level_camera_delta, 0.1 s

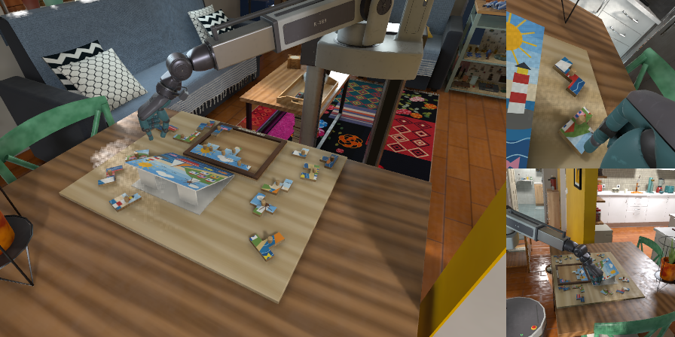R -311 522 821, 1 100 0, -91 1 -40, 7, tips 15 29 122, 15 66 123, 6 36 87, -9 31 78, -19 32 70. Base. Camera 596, 0 63 78, 100 0 0

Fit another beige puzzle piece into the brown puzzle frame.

R462500476501525502501t500499500i500500500m500500500r500500500l500500500
